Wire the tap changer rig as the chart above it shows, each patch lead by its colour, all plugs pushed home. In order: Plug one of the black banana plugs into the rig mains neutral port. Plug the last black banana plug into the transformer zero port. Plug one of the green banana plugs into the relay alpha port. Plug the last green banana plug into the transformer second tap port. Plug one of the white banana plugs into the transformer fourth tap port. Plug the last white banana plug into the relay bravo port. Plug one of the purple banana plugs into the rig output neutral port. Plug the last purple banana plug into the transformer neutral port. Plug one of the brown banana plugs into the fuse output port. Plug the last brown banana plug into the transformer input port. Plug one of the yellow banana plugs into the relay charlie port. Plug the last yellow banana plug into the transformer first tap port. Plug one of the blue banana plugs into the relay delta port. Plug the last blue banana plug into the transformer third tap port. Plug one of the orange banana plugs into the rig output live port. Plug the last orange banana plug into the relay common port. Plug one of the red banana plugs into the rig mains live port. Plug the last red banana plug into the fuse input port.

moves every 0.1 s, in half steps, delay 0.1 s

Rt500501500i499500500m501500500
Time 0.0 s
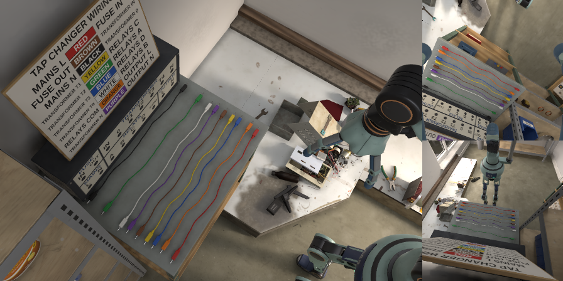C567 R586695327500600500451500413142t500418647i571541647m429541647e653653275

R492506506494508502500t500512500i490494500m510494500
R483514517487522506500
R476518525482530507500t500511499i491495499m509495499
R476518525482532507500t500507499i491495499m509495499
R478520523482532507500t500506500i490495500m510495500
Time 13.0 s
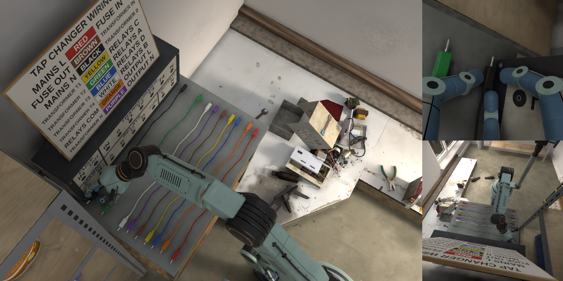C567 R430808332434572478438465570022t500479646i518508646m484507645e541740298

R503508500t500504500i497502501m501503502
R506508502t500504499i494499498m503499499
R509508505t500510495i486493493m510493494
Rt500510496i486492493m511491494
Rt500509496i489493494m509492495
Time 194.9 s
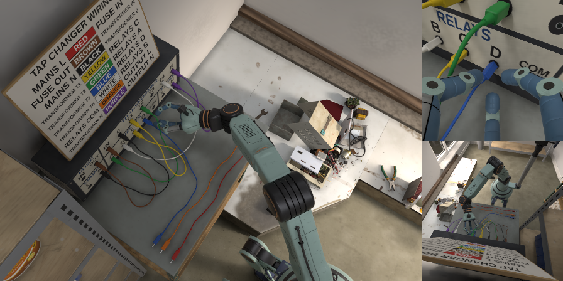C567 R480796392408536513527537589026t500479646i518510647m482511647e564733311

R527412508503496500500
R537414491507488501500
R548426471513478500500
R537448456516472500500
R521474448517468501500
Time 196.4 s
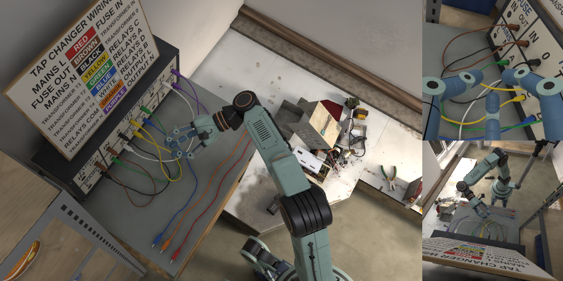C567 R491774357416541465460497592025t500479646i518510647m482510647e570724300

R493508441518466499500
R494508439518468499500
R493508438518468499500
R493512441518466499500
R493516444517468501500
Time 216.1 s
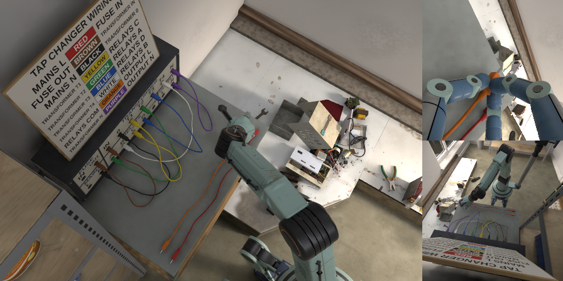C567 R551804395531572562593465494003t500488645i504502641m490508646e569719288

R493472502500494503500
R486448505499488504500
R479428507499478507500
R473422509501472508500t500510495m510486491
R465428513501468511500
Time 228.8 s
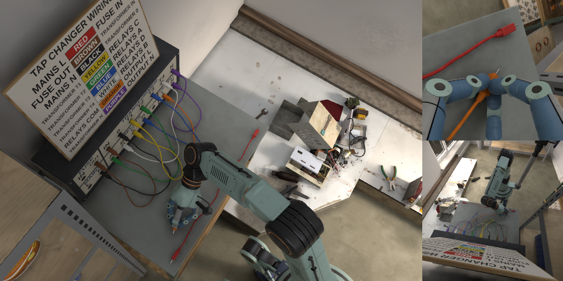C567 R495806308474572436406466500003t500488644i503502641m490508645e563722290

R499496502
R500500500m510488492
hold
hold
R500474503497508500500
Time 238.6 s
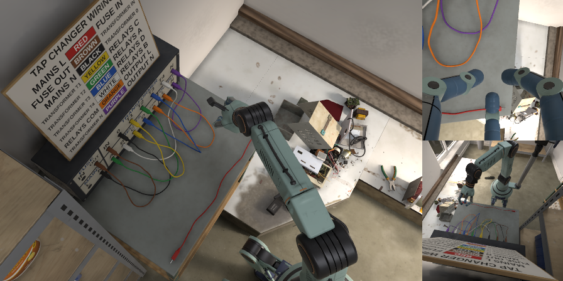C567 R533776387485587547584486552025t500479647i518510647m482510647e576714278

R548524481502532484500
R545528482505532487500
R545534482510532487500
R542538482514530488500
R541542484519530489500
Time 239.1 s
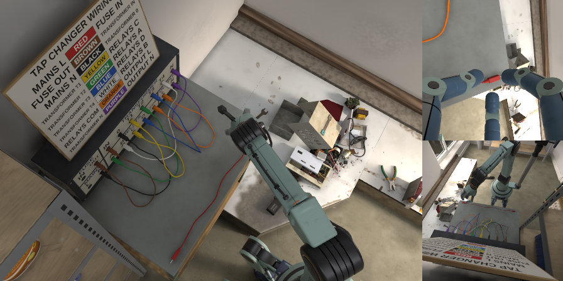C567 R547783382511584553593473524025t500479647i518510647m482510647e578713273

R538544484520528490500
R531542486521524493500
R526538490521520496500
R515524494
hold
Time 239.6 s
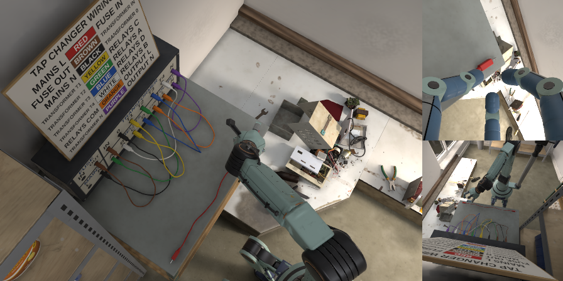C567 R556794378529572563594465498025t500479647i518510647m482510647e579712271

hold
hold
R511524521
R521546544
R521554547
R517550534503502500500
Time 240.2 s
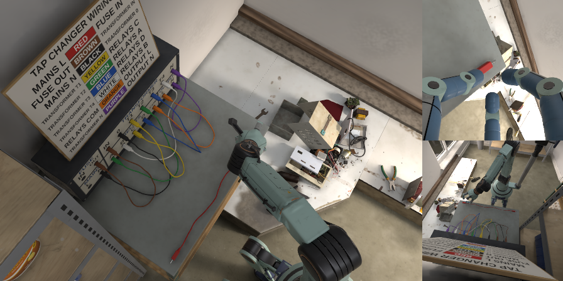C567 R558799383529572563594465497025t500479647i518510647m482510647e577713275

R511542519503500500500
R504534508
R502522501
hold
R501508498
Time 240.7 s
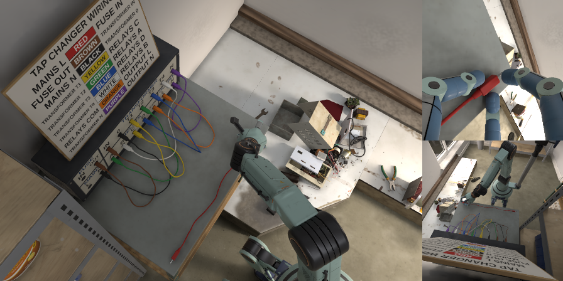C567 R561809388529572564594465497024t500481646i518510647m482511647e573716282

Rt500503501i495497500m504497500
hold
Rt500503501i495497499
Rt500503501i495497499m504497500
Rt500501500i496498498m503497499
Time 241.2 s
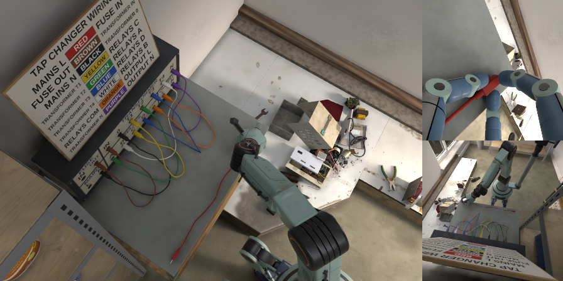C567 R561810388529572564594465497015t500486646i514508647m486509646e573716282

Rt500507496i489494493m511492493
Rt500512493i483490489m518488488
Rt500512493m517488488
R501496498t500512493m517487488
R500488500t500513493i488494493
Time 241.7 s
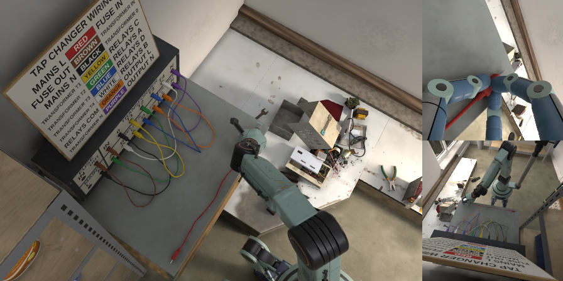C567 R561810388529572563594465497004t500489645i505503642m489509646e573716283

R500478497i490494493m517486487
R499468494t500508496i497499499m511489492
R498472493i498499499
R497486498
hold
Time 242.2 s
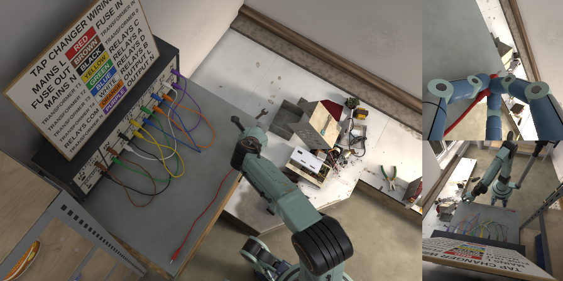C567 R561804387529572563594465497003t500488645i503502641m489508646e575715279

Ri498500499m510488492
hold
R494488495500498500500
R480466487500492500500
R464446477502486501500
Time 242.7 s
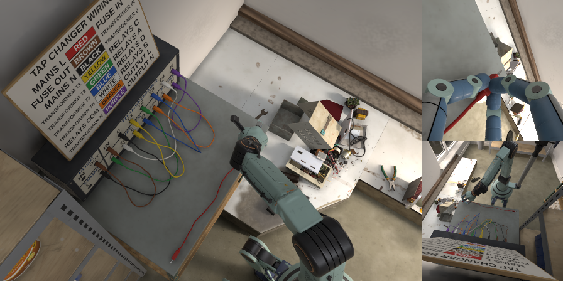C567 R560803387529572563594465497003t500488645i503502641m489508646e575714279

R455434470502482501500
R449430468502480501500m509487492
R442434464503478500500t500509495m510486491
R434442458503476500500t499511494i496498498m512485490
R427452453503474502500t499513493i494497497m515484488
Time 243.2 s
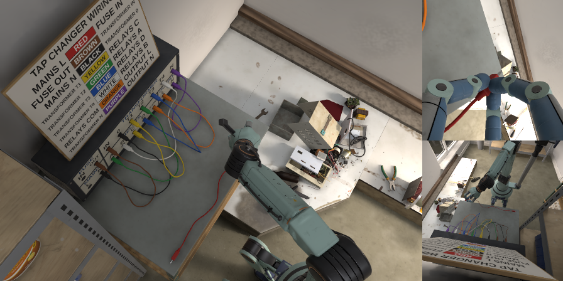C567 R547786379517570569593465513003t500488645i503502641m489508646e582711267

R423466452503472502500t499514492i493497496m516484487
R419478451502472501500t499514492
R417486450502472501500t499514492i494497496m515484487
R417492447503472502500
R418496449503472502500
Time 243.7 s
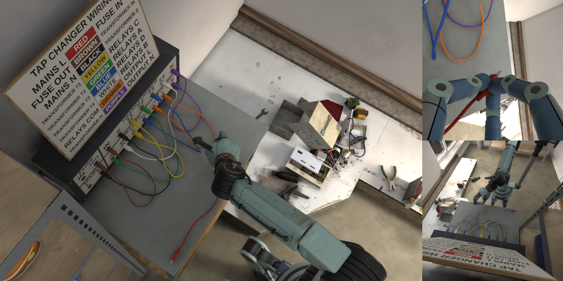C567 R525777365498568573587465535003t500488645i503501641m489507645e588710263

R415496449502472501500
R414496451502472501500
R414496451502472504500
R417496450502472504500t499514492i495498497m515483487
R417496450500472503500
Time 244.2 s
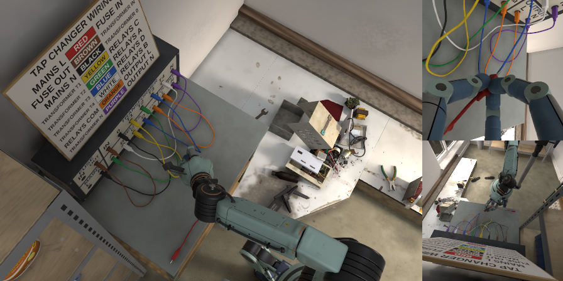C567 R501775351479566572576465555003t500488645i503501641m489507645e589710266

R415496449499472504500
R414496451498470506500t499515491i496498497
R416496455497470508500
R416496455494470511500t499515491m516482486
R413494455492468514500
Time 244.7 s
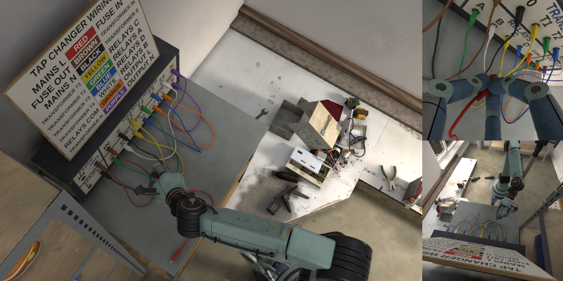C567 R477774337458565563560468573003t500488645i503501641m489507645e583711270

R412496457490468515500
R414500463492468514500
R414510473496468512500
R421526491501470511500
R432546513507472508500t499515491i497498498m516481485
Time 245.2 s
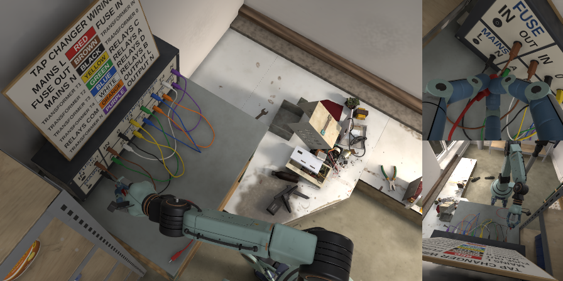C567 R453773326435563543539479590003t500488645i503501641m489507645e574714273

R451560520509476502500
R469570517508484499500t499515492i497498499m516481486
R483570512510492497500t499512493i500500501m513483488
R485568509511496496500t500509496i495497497m513492492
R483560505513498493500
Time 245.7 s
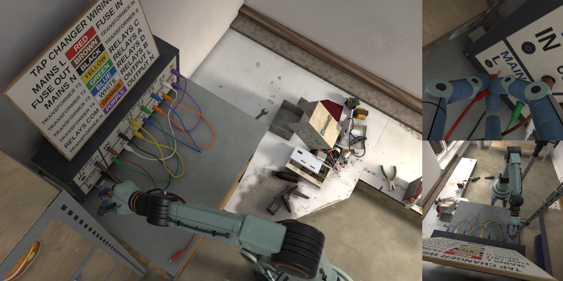C567 R440789328428559535522472593003t500488645i503501641m489507645e561719278

R479546501517500491500
R480528500516500492500t500510495
R487512500508500496500
R497502500
Rt500509496i496497497m512491493
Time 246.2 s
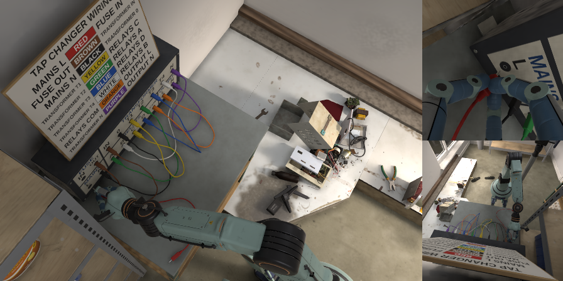C567 R436800329431559541519460590003t500488645i503502642m490508645e553723279

hold
Ri496498498
Rm511491493
R499498502503500502500t500508496m510491494
R498496503505498507500i497498498
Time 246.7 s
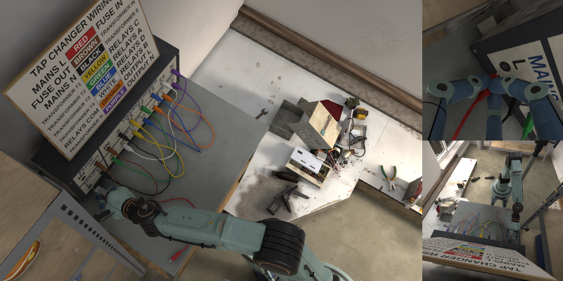C567 R436800329431559541519460590003t500488646i503502642m490509646e553723279

R496496502503498505500i497499499
R496498502t500507497i498499499m509492494
R493500502
R492500504m509492495
R492500504
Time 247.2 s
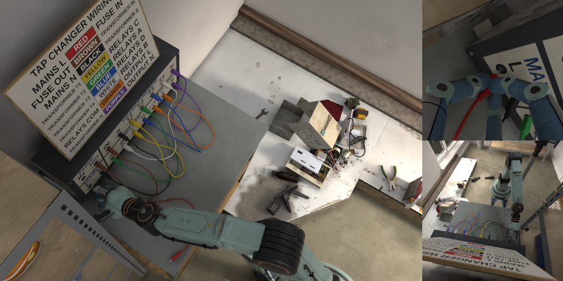C567 R435799330429556542520458589003t500488646i503502642m489509646e553724280

R493500505t500506497i499499500m508492495
R495500503m508493495
R496500502
Rt500507497i498499499m509492495
Rt500508496i497498498m510492494
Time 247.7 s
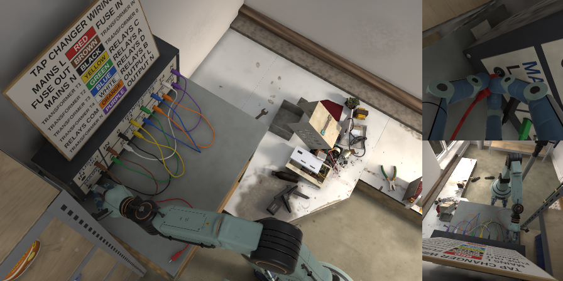C567 R433799330429556542520458589003t500488646i503502642m489509646e552724280

Rt500509496i495497497m512491493
R493500505t500515493i489494493m518487488
R488500509500498500500t500515492i489493492m519487487
R485504509t500515492
R485504509i490494493m519487488
